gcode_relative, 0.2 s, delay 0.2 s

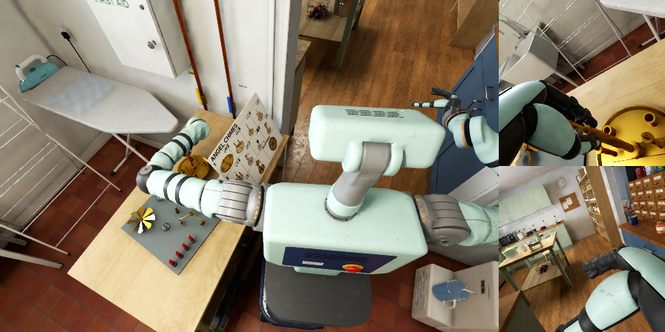R 437 -323 1301, 71 60 -37, 65 -76 3, 81, tips 13 -10 103, 18 89 104, 3 90 105. L 381 551 997, 0 0 -100, 11 -99 0, 5, tips 13 -29 105, 20 -47 106, 5 -46 105. Base. Camera -234 143 1871, 54 11 -83, 11 -99 -6

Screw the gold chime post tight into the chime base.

T1 G91 G1 X-0.5 Y0.1 Z0.2
T2 G91 G1 X-0.9 Y0.4 Z-0.5 A0.0 B0.2 C-22.4 S0.0
T2 M100 (thumb) -0.5 -1.6 -0.7
